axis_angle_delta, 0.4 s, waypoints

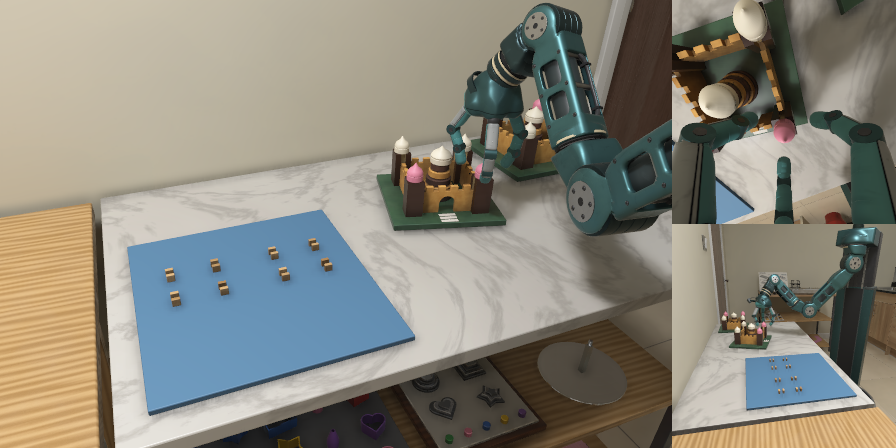R 399 -374 105, 0 -1 -100, -96 28 0, 69, tips 0 -43 152, 37 21 152, -37 21 152. Base. Camera 283 528 514, 34 -78 -52, -92 -40 0

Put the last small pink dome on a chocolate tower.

position: 1.8 1.6 6.5; rotation: -0.24 0.28 0.93 0.1; gripper: 6.9; thumb: 0.0 0.0 0.0; index: 0.0 0.0 0.0; middle: 0.0 0.0 0.0
base: 0.0 0.0 0.0
